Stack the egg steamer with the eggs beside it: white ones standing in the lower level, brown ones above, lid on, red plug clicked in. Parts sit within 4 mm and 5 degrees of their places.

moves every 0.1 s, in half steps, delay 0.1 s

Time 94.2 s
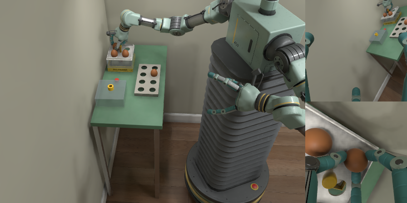C545 R444776646461590518506483598035t500474646i523512647m479512646e537733630 L559685448423521561564517575142t500582647i571459647m429459647e659715403

Rt500499500i501500500m499500500
Rt500498500i502501500m498501500
Rt500498500i502501500
Rm499501500
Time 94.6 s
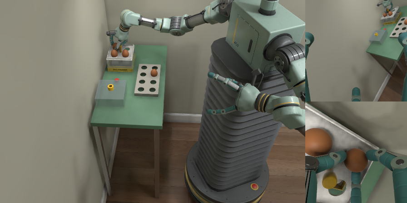C545 R444776646461590518506483598038t500473646i524513647m478513647e537733630 L559685448423521561564517575142t500582647i571459647m429459647e659715403

R502492500m498502500
R504472499
R509448495m498501500
R525422484502496502500t500499501
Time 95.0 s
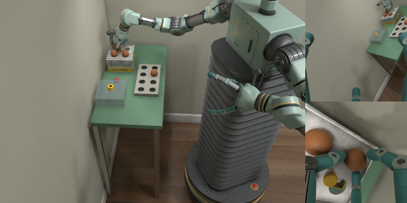C545 R444774646461590518506483598042t500471646i526514647m476515647e537733630 L559685448423521561564517575142t500582647i571459647m429459647e659715403

R546414469502494502500i500501500e521508518
R571434451504490503500
R591468438504490501500
R603502430504488501500
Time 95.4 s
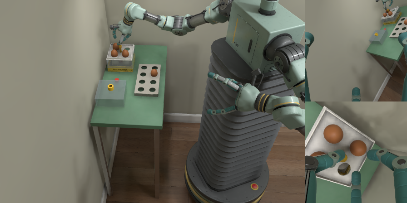C545 R452761640459589517502482598043t500470647i526515647m475515647e540734633 L559685448423521561564517575142t500582647i571459647m429459647e659715403

R606524427504488503500
R606536427504488503500
R606540427502490502500
R605540428502490500500
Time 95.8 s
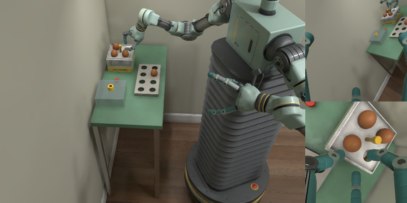C545 R470765628456588517496479598043t500470647i526515647m475515647e554744634 L559685448423521561564517575142t500582647i571459647m429459647e659715403

R605540428504490501500
R605540430504488501500
R605540430504488501500
R601544432504490503500
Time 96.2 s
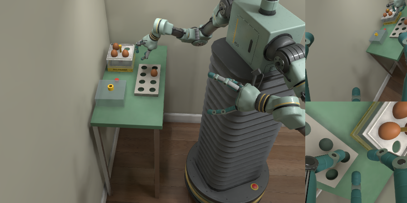C545 R487772615454587516490477597043t500470647i526515647m475515647e569753633 L559685448423521561564517575142t500582647i571459647m429459647e659715403

R594548435502490502500
R576552448502492502500
R552548466
R529532483
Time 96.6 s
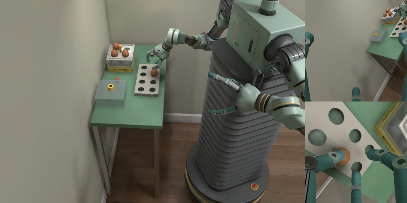C545 R502780605452586515485475596043t500470647i526515647m475515647e584759629 L559685447423521561564517575142t500582647i571459647m429459647e659715403

R513516494
hold
hold
hold
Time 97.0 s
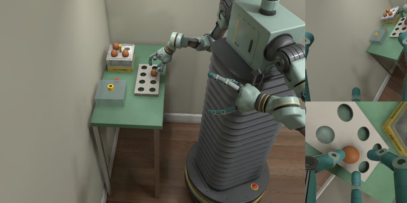C545 R505784603452586515485475596043t500470647i526515647m475515647e588760628 L559685447423521561564517575142t500582647i571459647m429459647e659715403

hold
hold
hold
R499500504
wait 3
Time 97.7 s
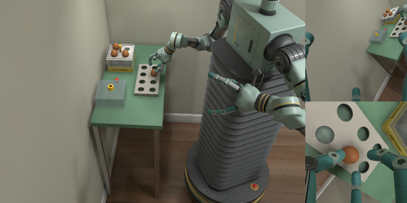C545 R504784604452586515485475596043t500470647i526515647m475515647e588760629 L559685447423521561564517575142t500582647i571459647m429459647e659715403

R500514502
R499530504500498498500e506494511
R499544504e510492514
R499546506
R499540504
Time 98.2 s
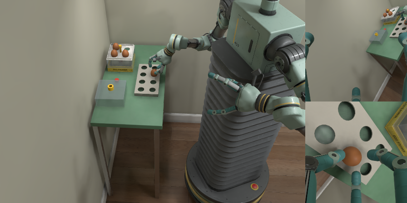C545 R504788604453587515484475595043t500470647i526515647m475515647e589759630 L559685447423521561564517575142t500582647i571459647m429459647e659715403

R499530504
R500516502
hold
hold
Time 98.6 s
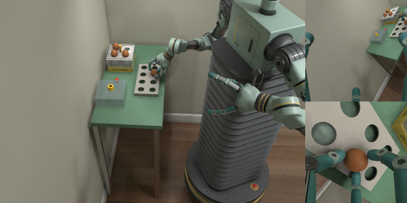C545 R504794604453587515483475595043t500470647i526515647m475515647e591758630 L559685448423521561564517575142t500582647i571459647m429459647e659715403

hold
Rt500505500i496497500m504498500
Rt500506500i495497500m504497500
Rt500506500i495497500m504497500
Rt500500499i500500499m502499500
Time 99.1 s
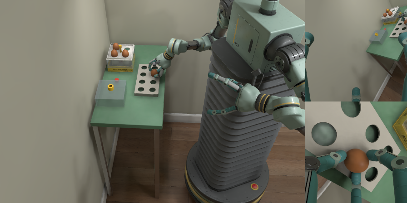C545 R504794604453587515483475595038t500474647i524514647m477513647e591758630 L559685447423521561564517575142t500582647i571459647m429459647e659715403

Rt500504498i494496497m505497498
Rt500508497i490493496m509495496
R500494502i491494497
R497474504m507496497
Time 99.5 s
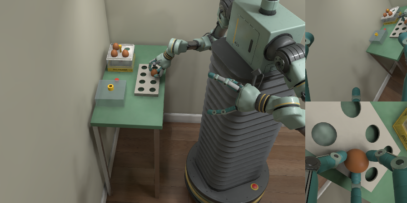C545 R504794604453587515483475595036t500474647i523513647m478513647e591758630 L559685447423521561564517575142t500582647i571459647m429459647e659715403

R492450509
R473430528e459486517
R451422551500498498500
R431426572t500508497i490494496m509495496
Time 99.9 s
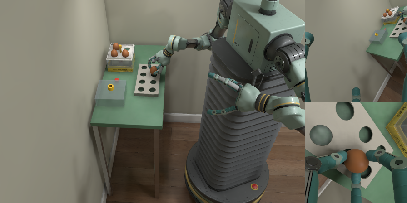C545 R502788605453587514483475595035t500475647i523513647m478513646e588758631 L559685447423521561564517575142t500582647i571459647m429459647e659715403

R422434580499496496500t500509497i489493496m510495496
R417440585i488493495m511494495
R417440585498498498500
R417440585498498498500
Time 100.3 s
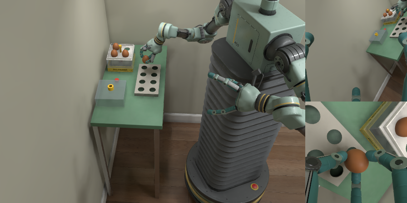C545 R489777618454588513481476595035t500475647i523513647m478513646e575751638 L559685448423521561564517575142t500582647i571459647m429459647e659715403

R417440585498498498500
R417440585498498498500
R417444583498498498500t500507498i492494497m507496498
R422470578500498498500t500507497m508496497
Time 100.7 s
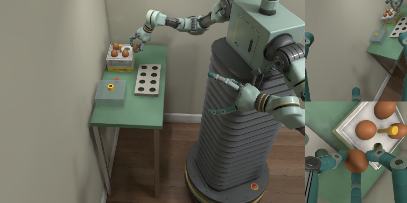C545 R475767632456589512480477595035t500475647i523513647m479512646e563741644 L559685448423521561564517575142t500582647i571459647m429459647e659715403

R432500570500496498500
R456532547t500508497i490494496m509495496
R478546525t500509497i489493496m510494496
R495540507i488493495m511494495
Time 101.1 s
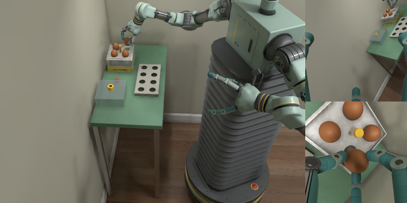C545 R462766644457590511477478595035t500475647i523513647m478513646e554734645 L559685448423521561564517575142t500582647i571459647m429459647e659715403

Rt500508497i490493496m509495496
Rt500507498i492495497m507496497
hold
hold
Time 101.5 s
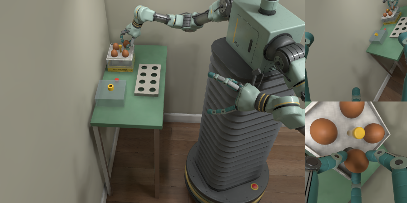C545 R461771645457590511477477595035t500475647i523513647m479513646e555736644 L559685448423521561564517575142t500582647i571459647m429459647e659715403

hold
hold
R504496499
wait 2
R502496498
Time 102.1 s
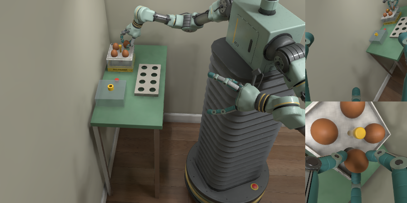C545 R461771645457589511477477595035t500475647i523513647m478513646e555736644 L559685448423521561564517575142t500582647i571459647m429459647e659715403

hold
hold
R502504500495500503500
R502510500493500507500
R504518501492500509500
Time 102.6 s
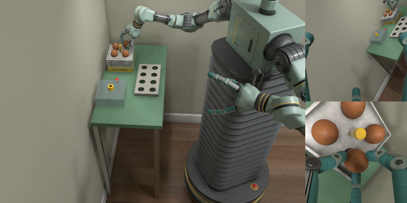C545 R461772645456589510477478595035t500475647i523513647m478513646e555737643 L559685448423521561564517575142t500582647i571459647m429459647e659715403

R504518503494500509500
R504518501
R502514500
R502510500
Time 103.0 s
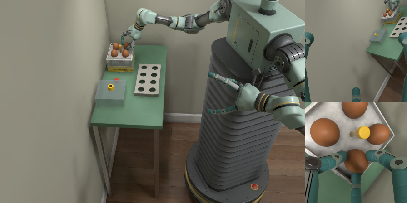C545 R461775645452588507478480596035t500475647i523513647m478513646e558739643 L559685448423521561564517575142t500582647i571459647m429459647e659715403

R502504500
hold
Ri493493497
hold
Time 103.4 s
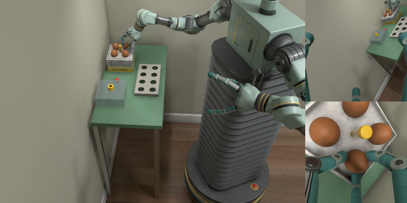C545 R461776645452587507478480596035t500475647i522514647m478513646e558740643 L559685448423521561564517575142t500582647i571459647m429459647e659715403

hold
Rt500503499i496497499m504498499
Rt500501500i499500500m500499500
Rt500498500i501501500m499501500
Rt500497500i502501500m498501500
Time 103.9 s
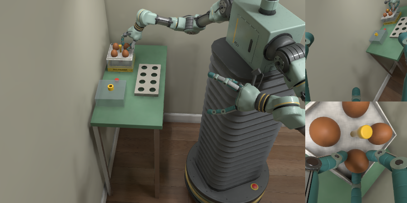C545 R461776645452587507478480596036t500475647i523514647m478513647e558740643 L559685448423521561564517575142t500582647i571459647m429459647e659715403

Rt500496500i503501500m497501500
hold
R502496500m498501500
Rm500500499
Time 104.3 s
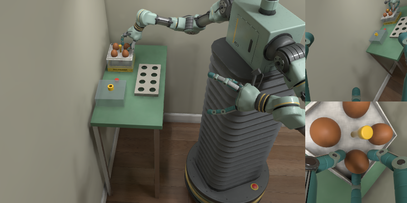C545 R461776645452588507478480596043t500471647i526515647m475515647e558740643 L559685448423521561564517575142t500582647i571459647m429459647e659715403

R504482501
R508456503i500499499m501500500
R506428489500498498500m500500501
R504408462499498494500
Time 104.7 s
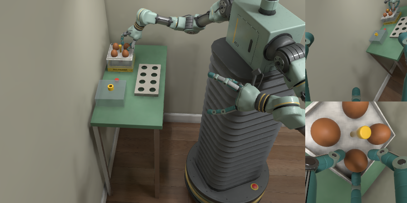C545 R462774645452587507478480596044t500470647i526515647m475515646e558739643 L559685448423521561564517575142t500582647i571459647m429459647e659715403

R494418428500496490500t500500499e445470491
R483448398500494488500e433484466
R474484376500494488500e427502441
R470508365500494488500e429512425
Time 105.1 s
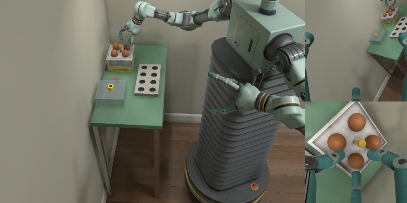C545 R461761635456590506476481595043t500471646i526515646m475515647e551734643 L559685448423521561564517575142t500582647i571459647m429459647e659715403

R468520363500494490500e432516411
R468524365500494490500
R468526365500494490500
R468528365500494488500
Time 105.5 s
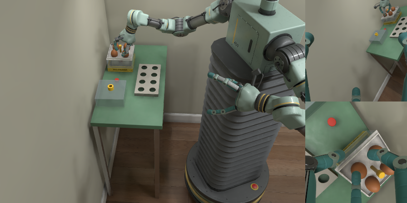C545 R455764612462592505471483594044t500470646i526515646m475515647e540736630 L559685448423521561564517575142t500582647i571459647m429459647e659715403

R468528365500494488500
R468526365500494490500
R468526365500494490500
R468526367500494490500
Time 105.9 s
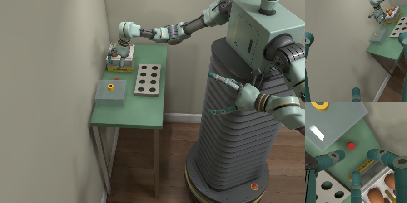C545 R450769589469595504467485593044t500470646i526515646m475515647e530737612 L559685448423521561564517575142t500582647i571459647m429459647e660715403

R472524378500494490500
R476518399499496492500
R485512431
R492504462
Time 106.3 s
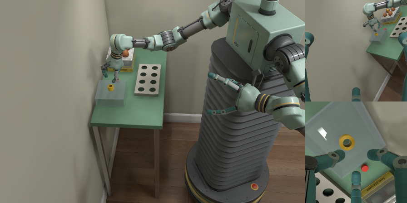C545 R445774567475597503463487592044t500470646i526515646m475515647e522733594 L559685447423521561564517575142t500582647i571459647m429459647e660715403

hold
R502498500
hold
hold
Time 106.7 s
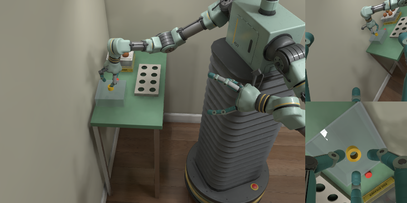C545 R443775562476597503462488592044t500470646i526515646m475515647e521732589 L559685447423521561564517575142t500582647i571459647m429459647e660715403

hold
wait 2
R501498504
hold
hold
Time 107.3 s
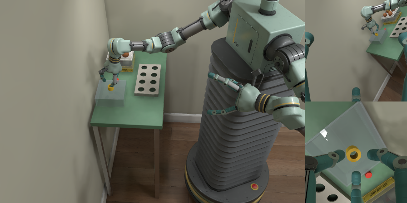C545 R443775562476597503463488592044t500470646i526515646m475515647e521732589 L559685447423521561564517575142t500582647i571459647m429459647e660715403

hold
R503512505500498500500
R503526505
R503542505
R501544504
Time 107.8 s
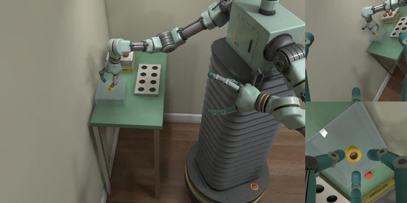C545 R443777563476597503462488592044t500470646i526515646m475515647e521732590 L559685447423521561564517575142t500582647i571459647m429459647e660715403

R502540502
R502530502
R502516502500500500500
hold
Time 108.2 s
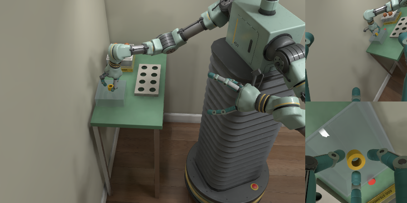C545 R443784563476597503462488592044t500470646i526515646m475515647e522734589 L559685447423521561564517575142t500582647i571459647m429459647e660715403

hold
hold
Rt500504500i496498500m505497499
hold
Rt500504500i496498500
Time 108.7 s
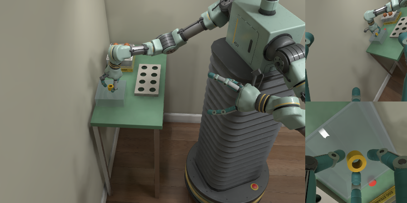C545 R443785563476597503462488592042t500471646i526514646m476514647e522734589 L559685447423521561564517575142t500582647i571459647m429459647e660715403

Rt500504500i496498500m504498500
Rt500504500i496498500m503498500
Rt500504500i496498500m503498500
Rt500504500i501500500m504498500
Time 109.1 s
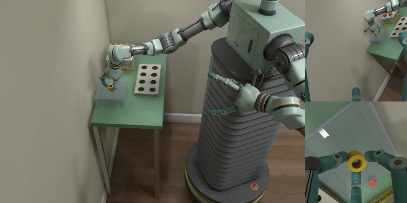C545 R443785563476597503462488592031t500477646i521512647m481511646e522734589 L559685447423521561564517575142t500582647i571459647m429459647e660715403

Rt500499500i501500500m504498500
Rt500504499i494496498m504497498
R502498502t500511495i484491492m512492493
Rt500515494i480489490m515491491
Ri482490491
R502484500t500513494
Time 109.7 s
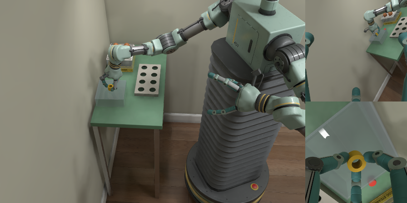C545 R443785563476597503462488592026t500479646i519511646m484510646e522734589 L559685447423521561564517575142t500582647i571459647m429459647e660715403

R502460500i484489492
R501428504
R502398512500500500500
R505384531t500514494i483489491m516490491e479470515
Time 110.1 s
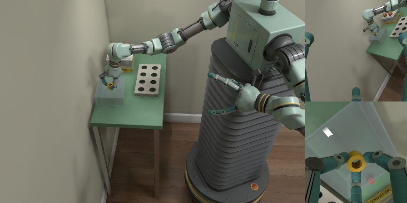C545 R443780563476597503462488592025t500479646i519511646m484510646e522733589 L559685447423521561564517575142t500582647i571459647m429459647e660715403

R507384554500500498500t500516492i480488489m518489489e481468529
R511398581t500518491i478486487m520488487
R514416600t500519491m521487487
R515432614498502498500
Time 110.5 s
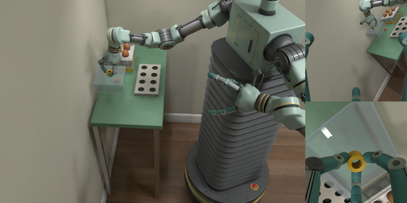C545 R444762570476597503462488592025t500479646i518511646m484510646e519729594 L559685447423521561564517575142t500582647i571459647m429459647e660715403

R516444622
R516450624
R516452624
R516450624e511460593
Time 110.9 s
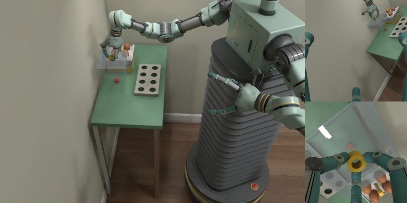C545 R446752590477597502462489592025t500479646i518511646m484510646e520726606 L559685448423521561564517575142t500582647i571459647m429459647e660715403

R518450625e514446608
R518450625500502498500e517442602
R518452625
R518464625
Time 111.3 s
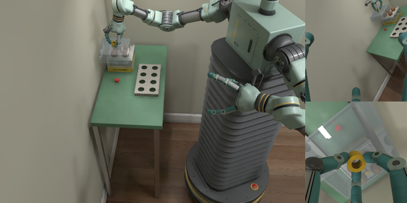C545 R448744611478597503462489592025t500479646i518511646m484510646e523719624 L559685448423521561564517575142t500582647i571459647m429459647e660715403

R516482624500500498500
R514518608
R513560579
R510586546e524542500
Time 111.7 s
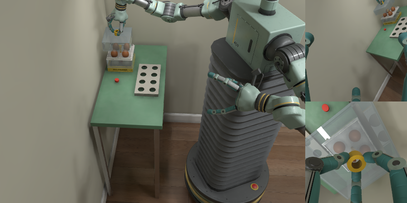C545 R450741632479598502463490592025t500479646i518511646m484510646e527714634 L559685448423521561564517575142t500582647i571459647m429459647e660715403

R507586521
R503562507i479485487m520486487
R504532501
hold
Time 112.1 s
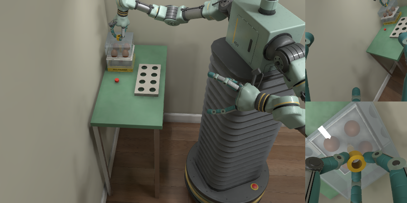C545 R451755638479598503462490592025t500479646i518511646m484510646e530720634 L559685448423521561564517575142t500582647i571459647m429459647e660715403

hold
hold
hold
hold
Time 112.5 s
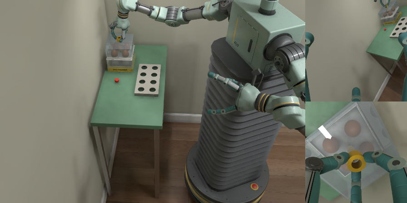C545 R451757638479598503463489592025t500479646i519511646m484509646e531721634 L559685448423521561564517575142t500582647i571459647m429459647e660715403

hold
R503496496
R503494496
R503494496
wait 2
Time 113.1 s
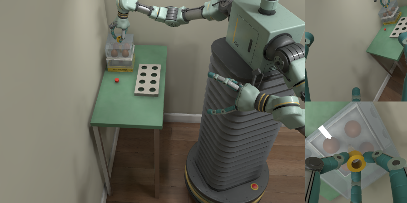C545 R451757638479598503463489592025t500479646i519511646m484509646e531721634 L559685448423521561564517575142t500582647i571459647m429459647e660715403

R504498501498502500500
R504500501496504501500
R504504501496504501500
R504508501
R504512501
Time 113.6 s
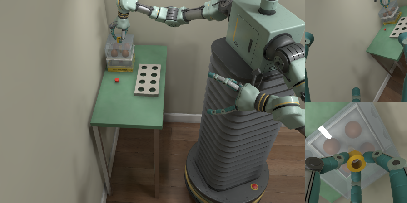C545 R451758638479598501464491593025t500479646i519511646m484509646e531721634 L559685448423521561564517575142t500582647i571459647m429459647e660715403

R504514499
R504514499
R504510499
R502504500
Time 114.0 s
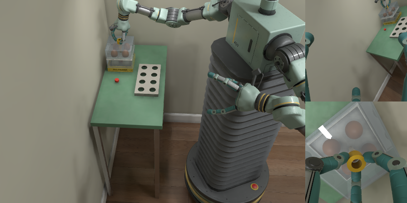C545 R452761638479598501464491593025t500479646i519511646m484509646e532722634 L559685448423521561564517575142t500582647i571459647m429459647e660715403

R502500500t500519490i479485487m519486487
hold
hold
Rt500515493i484488491m515489491
Rt500505498i494496498m505496498
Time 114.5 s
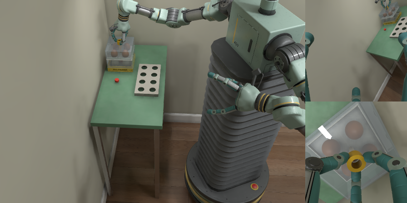C545 R451762638479598501465491593025t500479646i519511646m484509645e532723634 L559685448423521561564517575142t500582647i571459647m429459647e660715403

Rt500499500i501500500m499500500
Rt500498500i502501500m498501500
Rt500498500i502501500m498502500
hold
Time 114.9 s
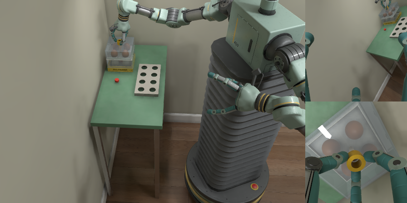C545 R452762638479598501464491593029t500476647i520511647m482510646e532723634 L559685448423521561564517575142t500582647i571459647m429459647e660715403

hold
Rm498501500
R502492500t500499500m498501500
R504472501i501501500m497501500
R503450494
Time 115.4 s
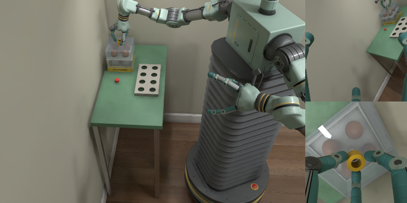C545 R452761638479598501464491593033t500475647i521512647m480512646e532723634 L559685448423521561564517575142t500582647i571459647m429459647e660715403

R502436466500502498500
R499440433500504498500
R494470402500504498500
R491504385500504498500
